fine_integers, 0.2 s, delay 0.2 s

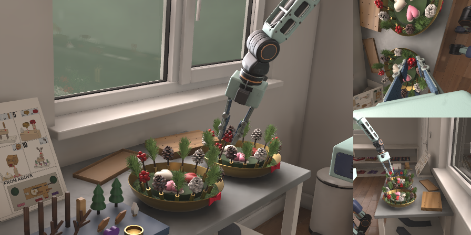R 399 173 193, 32 -5 -95, -88 -39 -27, 28. Base. Camera -306 1209 596, 63 -72 -28, -74 -67 6
39908,17320,19333,-24728,16528,-4509,2793,0,0,0

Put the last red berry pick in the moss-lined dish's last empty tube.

40084,19059,14456,-24599,16262,-4491,2461,-16,1,1
